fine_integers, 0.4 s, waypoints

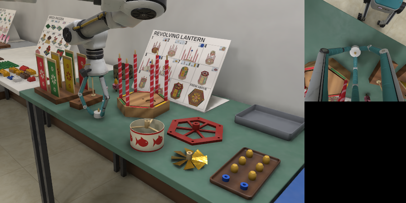R 442 -187 22, 0 0 -100, 27 96 0, 32, tips 0 -22 199, 19 11 199, -20 12 199. Base. Camera -277 -891 448, 78 51 -36, 55 -84 1
44199,-18663,2212,4351,31097,-60,3202,0,-2207,19868,1897,1094,19890,-1994,1199,19897,0,0,0

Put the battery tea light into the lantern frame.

45348,-19266,8935,4348,31094,-56,1729,0,-1360,19668,697,398,19491,-961,526,19594,1,9,0
